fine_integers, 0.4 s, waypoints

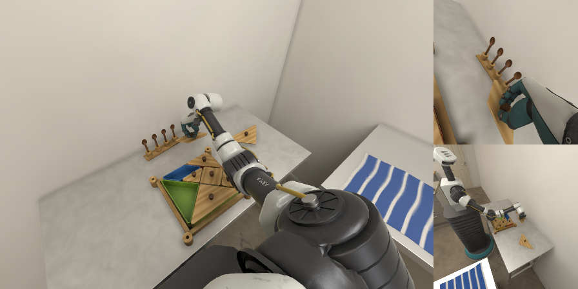R 611 -362 945, 0 0 -100, 87 49 0, 10, tips 15 31 124, 23 54 124, 6 58 125, -10 42 56, -22 42 51. Base. Head -40 46. Camera 56 -58 1530, 53 -44 -72, -64 -77 0
61131,-36183,94543,-15915,-27076,3,1013,1470,3094,12374,2337,5439,12446,575,5774,12473,-969,4237,5603,-2205,4227,5079,0,0,0,-6982,8029

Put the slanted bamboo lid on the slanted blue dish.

59103,-26748,95533,-15788,-27111,159,0,1490,3896,12172,2270,5163,12373,569,5284,12273,-1024,4296,5597,-2174,4229,5068,-9,-15,0,-6976,8030
